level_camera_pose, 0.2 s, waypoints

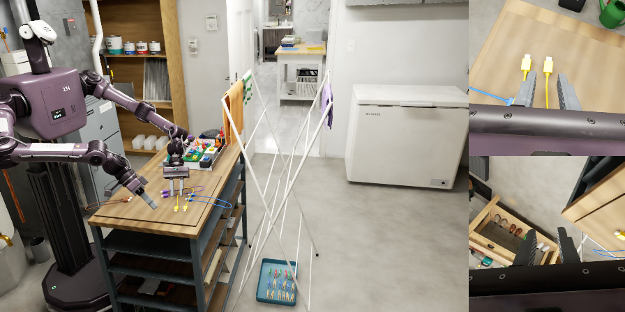R -328 692 1050, 62 77 -17, -31 43 85, 29. L -284 779 1267, 2 77 -64, -100 0 -3, 29. Base. Camera 848, -2 43 90, 100 4 0
R418673513562577483469543585029 L429695567502577436400500497029 B500500500

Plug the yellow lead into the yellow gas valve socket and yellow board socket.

R418673512 L429696565502577436400500497029
